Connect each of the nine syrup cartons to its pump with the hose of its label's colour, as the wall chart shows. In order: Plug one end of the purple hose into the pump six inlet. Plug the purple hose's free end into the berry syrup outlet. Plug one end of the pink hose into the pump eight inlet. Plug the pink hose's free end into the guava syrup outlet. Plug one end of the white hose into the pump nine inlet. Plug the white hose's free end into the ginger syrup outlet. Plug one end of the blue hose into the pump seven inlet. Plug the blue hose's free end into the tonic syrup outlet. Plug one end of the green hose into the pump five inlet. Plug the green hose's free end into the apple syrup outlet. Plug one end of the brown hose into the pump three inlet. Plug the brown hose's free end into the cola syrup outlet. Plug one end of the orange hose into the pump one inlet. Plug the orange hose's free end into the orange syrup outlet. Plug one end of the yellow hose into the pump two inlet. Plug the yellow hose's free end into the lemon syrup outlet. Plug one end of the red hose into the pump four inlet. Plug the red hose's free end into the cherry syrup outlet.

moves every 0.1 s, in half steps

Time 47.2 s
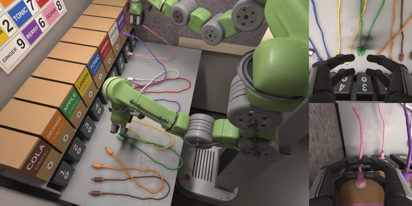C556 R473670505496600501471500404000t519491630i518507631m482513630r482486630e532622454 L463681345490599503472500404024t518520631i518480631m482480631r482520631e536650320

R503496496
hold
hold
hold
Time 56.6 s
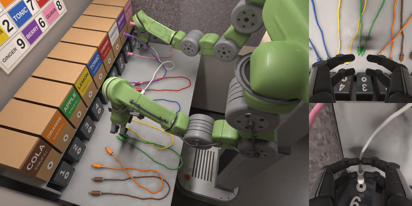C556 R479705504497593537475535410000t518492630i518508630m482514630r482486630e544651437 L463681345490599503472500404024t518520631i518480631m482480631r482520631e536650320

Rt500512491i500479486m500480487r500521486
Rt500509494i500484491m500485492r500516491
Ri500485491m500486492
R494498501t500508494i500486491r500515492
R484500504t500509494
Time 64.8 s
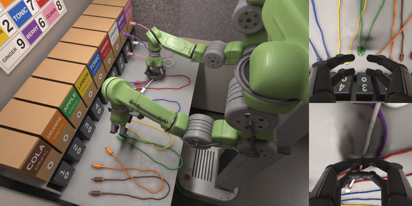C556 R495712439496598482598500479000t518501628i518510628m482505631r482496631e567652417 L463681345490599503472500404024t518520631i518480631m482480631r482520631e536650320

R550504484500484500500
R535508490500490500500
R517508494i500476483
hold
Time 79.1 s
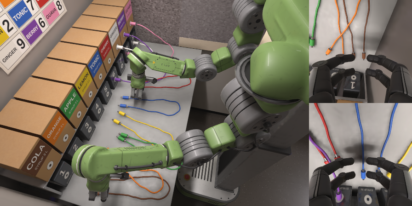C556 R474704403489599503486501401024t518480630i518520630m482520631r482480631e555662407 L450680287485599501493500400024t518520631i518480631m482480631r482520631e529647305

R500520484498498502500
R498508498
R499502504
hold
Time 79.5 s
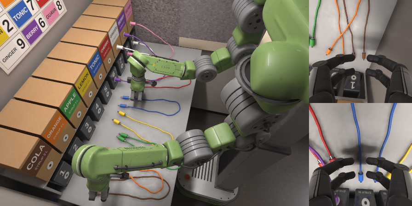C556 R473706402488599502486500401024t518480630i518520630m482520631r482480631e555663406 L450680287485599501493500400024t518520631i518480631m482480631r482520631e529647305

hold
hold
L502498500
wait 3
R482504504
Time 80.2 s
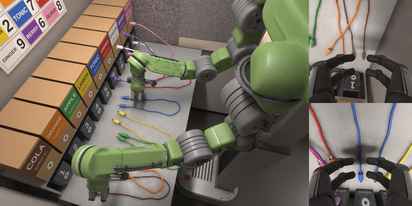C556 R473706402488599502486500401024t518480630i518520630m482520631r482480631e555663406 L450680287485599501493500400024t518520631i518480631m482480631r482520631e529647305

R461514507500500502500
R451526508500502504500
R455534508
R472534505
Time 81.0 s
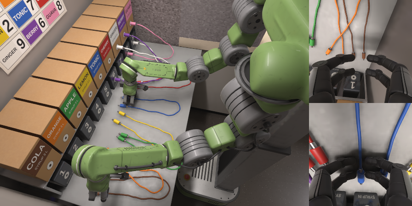C556 R462716404486599502486500401017t518484630i518516630m482517630r482484630e547664406 L450680287485599501493500400024t518520631i518480631m482480631r482520631e529647305

R502500502i500496500m500495500r500505500
Rt500502501i500496501m500499500r500501500
Rt500503501i500496501
Ri500496501m500501500r500499500
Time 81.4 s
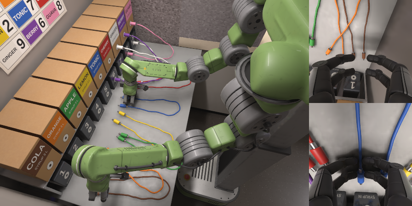C556 R462715404486599502486500401009t518487630i518512630m482515631r482485631e547664406 L450680287485599501493500400024t518520631i518480631m482480631r482520631e529647305

Rt500504500i500495500
Rt500504500i500495500
Ri500495500 L502498502
Rt500504500i500495500
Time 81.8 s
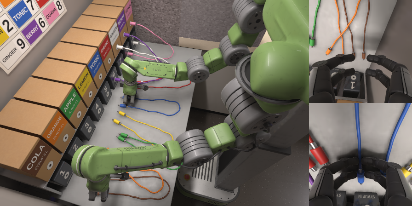C556 R462715404486599502486500401003t518490631i518509631m482516631r482484631e547664406 L450680287485599501493500400024t518520631i518480631m482480631r482520631e529647305

Rt500500499i500498499m500498499r500502499
Rt500507495i500488492m500487493r500513493
Rt500514489i500478483m500477485r500523485
R502496502t500519486i500472477m500472479r500528479
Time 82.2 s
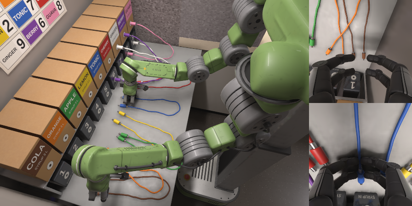C556 R462716404486599502486500401001t518490630i518508630m482514630r482486630e547664406 L450680287485599501493500400024t518520631i518480631m482480631r482520631e529647305

R502466504i500473478
R503434510502500500500t500515489i500477483m500477484r500523484
R506422533506504499500t500511493i500482488m500482489r500519489
R508430562509510495500t500512491i500480486m500480487r500521487
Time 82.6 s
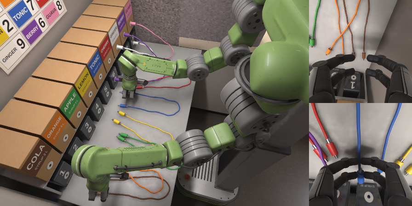C556 R462705407486599504484502401000t519491630i518507630m482514630r482486630e546661407 L450680287485599501493500400024t518520631i518480631m482480631r482520631e529647305

R509458586515514492500t500514490i500477484m500477485r500523485
R508484600519514492500t500516488i500475480m500475482r500526482
R507502608521512491500t500518487i500473478m500473480r500528480
R505510608523508493500
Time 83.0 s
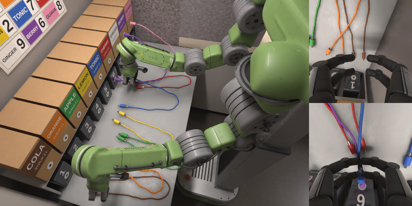C556 R464700428493598517476515404000t519491630i518507630m482514630r482486630e543657411 L450680287485599501493500400024t518520631i518480631m482480631r482520631e529647305

R505516604526504495500
R504518596524502497500
R504514578520502498500
R501510556516500498500m500472480
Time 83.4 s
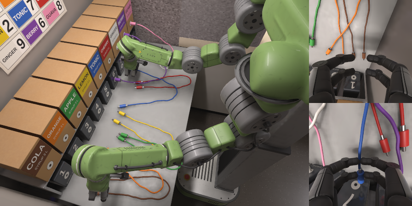C556 R465704448497594533474531408000t519491630i518507630m482514630r482486630e542658415 L450680287485599501493500400024t518520631i518480631m482480631r482520631e529647305

R498504531
R497500510t500516488i500475481m500474482r500526482
Rt500515490i500477483m500476484r500524484
R502498500502500500500t500511493i500482489m500481489r500519489
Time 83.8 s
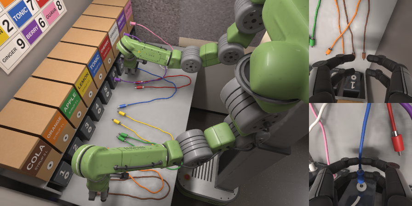C556 R464705452497593536475534410000t519491630i518507630m482514630r482486630e541658416 L450680287485599501493500400024t518520631i518480631m482480631r482520631e529647305

Rt500508495i500486492m500486492r500515492
hold
hold
R498502502
R492504503500500502500
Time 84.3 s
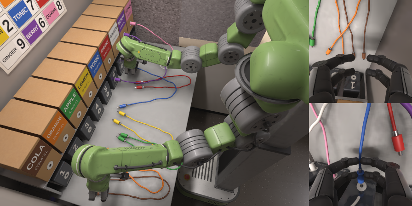C556 R464704452498593537475535410000t519491630i518507630m482514630r482486630e541658416 L450680287485599501493500400024t518520631i518480631m482480631r482520631e529647305

R490502503
R492500503
R494498503
R494498503
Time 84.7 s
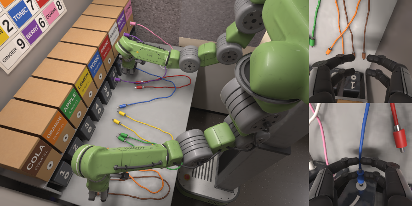C556 R461705453497593537474535410000t519491630i518507630m482514630r482486630e539657416 L450680287485599501493500400024t518520631i518480631m482480631r482520631e529647305

R492498503
R492500503
R491498505
R487498506t500511493i500483489m500483490r500518490
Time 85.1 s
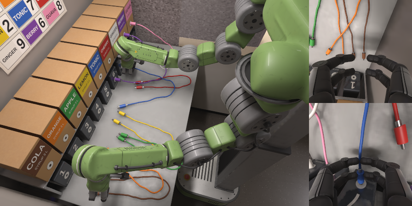C556 R460705453497593537475535410000t519491630i518507631m482514630r482486630e537656417 L450680287485599501493500400024t518520631i518480631m482480631r482520631e529647305

R485498506t500513491i500480486m500480487r500520487
R485498506t500514490i500478484m500478485r500523485
R483496506t500516488i500476481m500476483r500525483
R477496507t500518487i500473479m500473481r500527481
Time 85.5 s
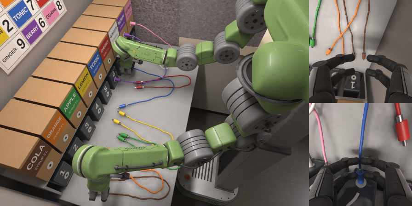C556 R458706454497593537474535410000t519491630i518507630m482513630r482486630e535655417 L450680287485599501493500400024t518520631i518480631m482480631r482520631e529647305

R477494507t500518486i500473477m500472480r500528479
R485496506
R491496505r500529479
R500496504i500473478
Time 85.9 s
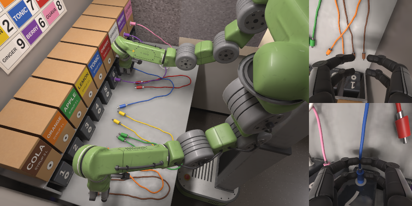C556 R457705454497593537474535410000t519492630i518507630m482513630r482486630e534655417 L451680287485599501493500400024t518520631i518480631m482480631r482520631e529647305

R504496501
Rm500472479
hold
hold
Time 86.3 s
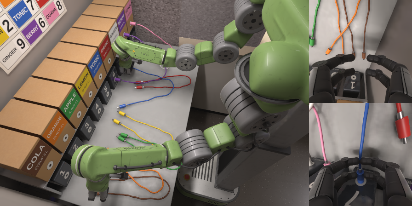C556 R457705454497593537475535410000t519492630i518507630m482513630r482486630e535655417 L450680287485599501493500400024t518520631i518480631m482480631r482520631e529647305

hold
Rt499515489i500476482m500475482r500525482
R504498500t499504496i500491493m500488492r500513492
Rt500492500i500507500m500502499r500499499
R506494497t500489501i500513501m500507500r500494500
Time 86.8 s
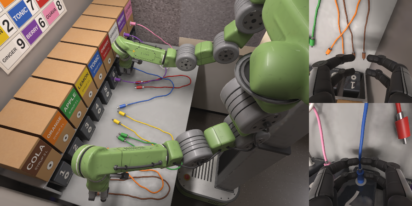C556 R457705454497593537474535410002t518490629i518508629m482514630r482486630e535655417 L450680287485599501493500400024t518520631i518480631m482480631r482520631e529647305

R510476485498500500500t500488501i500515501m500508500r500493500
R514460466494500501500t500493501m500507501r500493501
R521458441488500501500t500498500i500504500m500502500r500497500
R526468420482500502500r500500501
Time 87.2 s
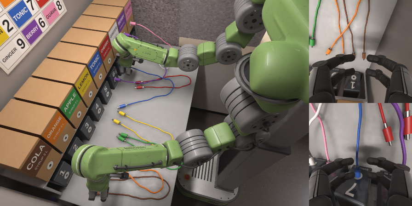C556 R460699447496594533474531408027t518479630i518522630m482521630r482479631e538655415 L450680287485599501493500400024t518520631i518480631m482480631r482520631e529647305

R527480410478496501500t500501500i500499500m500499500r500501500
R527490406476490501500i500499500
R524498404478482499500i500499500
R522504405482472498500e522500481 Le498502500
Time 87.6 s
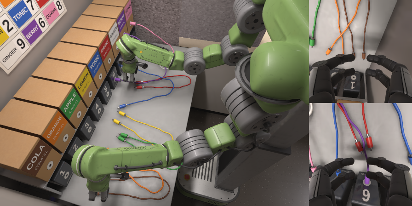C556 R464696429493598520479518404025t518480630i518521630m482520630r482479631e543656411 L450680287485599501493500400024t518520631i518480631m482480631r482520631e529647305

R520510405484464498500
R518516405485458496500
R519524411485456496500
R518530421487458496500
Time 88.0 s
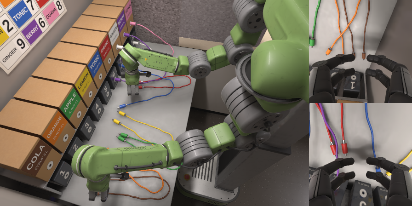C556 R468700405491599505511506401025t518480630i518520630m482520630r482479631e548657406 L450680287485599501493500400024t518520631i518480631m482480631r482520631e529648305

R515530442490466497500
R512526464492478497500
R504516483496488499500
R499508494
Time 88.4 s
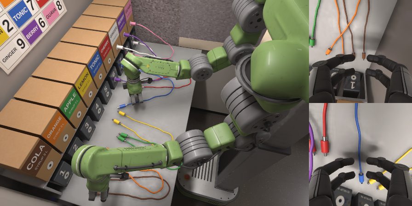C556 R470705396493600499529500404025t518480630i518520630m482520630r482479631e549659405 L450680287485599501493500400024t518520631i518480631m482480631r482520631e529648305

R498502500
hold
hold
hold
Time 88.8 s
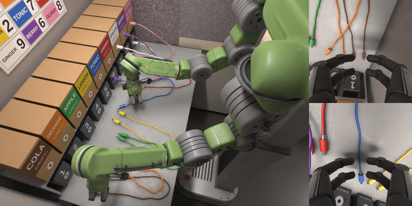C556 R469706396493600498529500404025t518480630i518520630m482520630r482479631e549659404 L450680287485599501493500400024t518520631i518480631m482480631r482520631e529648305

R481504496498498502500
R461514491
R452526488500496502500
R456534487500496504500
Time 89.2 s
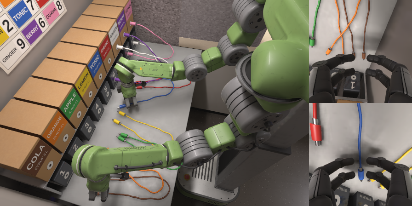C556 R461710394493600498531500405025t518480630i518520630m482520630r482479631e543658404 L450680287485599501493500400024t518520631i518480631m482480631r482520631e529648305

R473534493499496504500
R490530499t500502500i500497500m500498500r500503500
R500518502t500505500i500495500m500495500r500505500
R504506501r500505500
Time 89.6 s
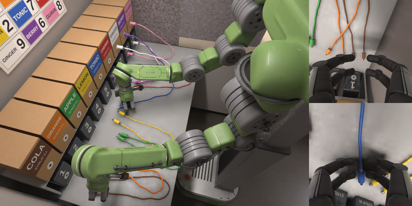C556 R458715393491600497533500405019t518483630i518517630m482518630r482482631e540659403 L450680287485599501493500400024t518520631i518480631m482480631r482520631e529648305

Rt500504500i500495500m500495500r500505500
Rt500503500i500495500m500495500r500505500
Ri500495500m500498500r500501500
Rt500503500i500495500m500501500
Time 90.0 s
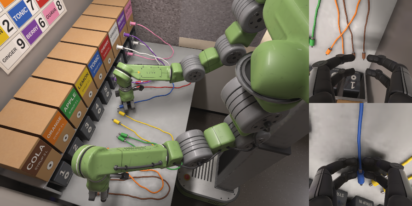C556 R458715393491600497533500405010t518486631i518512630m482515631r482485631e541659403 L450680287485599501493500400024t518520631i518480631m482480631r482520631e529648305

Rt500503500i500495500r500500499
Rt500504500i500495500
Rt500504500i500495500
Rt500504500i500495500
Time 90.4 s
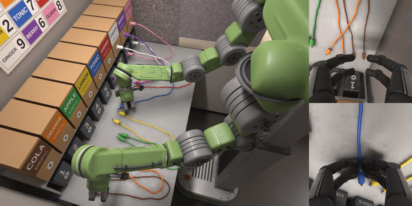C556 R458716393491600497532500405004t518489631i518509631m482516631r482485631e541659403 L450680287485599501493500400024t518520631i518480631m482480631r482520631e529648305

Rt500504500i500494500
Rt500500499i500498499m500499500r500501500
Rt500508494i500487491m500487494r500512494
Rt500515488i500477482m500477486r500523486
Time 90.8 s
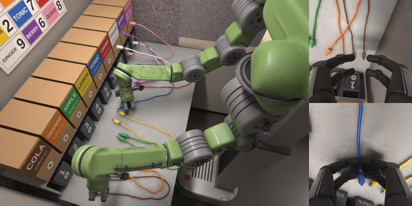C556 R458716393491600497533500405001t518490631i518507631m482514630r482486630e540659403 L450680287485599501493500400024t518520631i518480631m482480631r482520631e529648305

Rt500520484i500472475m500472479r500528479
Ri500472477m500473480
R502486502t500518486
R502458502
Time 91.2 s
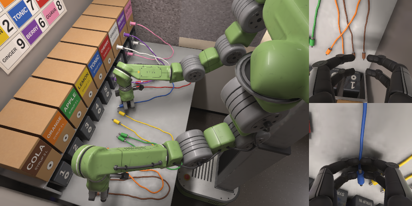C556 R458714393491600497532500405000t518491630i518506630m482513630r482486630e541659403 L450680287485599501493500400024t518520631i518480631m482480631r482520631e529648305

R502430502500504500500
R502412502500512500500
R504404503500522500500r500528480
R505402507500530498500
